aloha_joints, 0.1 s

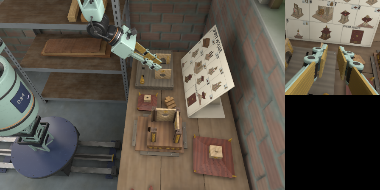R joints -18 44 132 20 -45 -2, 822 171 184, 76 -1 -65, -1 -100 0, 26. Torso joints 202. Camera 812 -578 941, -5 59 -81, 100 6 -2
[-0.312, 0.761, 2.300, 0.346, -0.780, -0.040, 0.15, 0.202]

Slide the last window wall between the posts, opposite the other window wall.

[-0.354, 0.791, 2.272, 0.379, -0.783, -0.036, 0.15, 0.202]
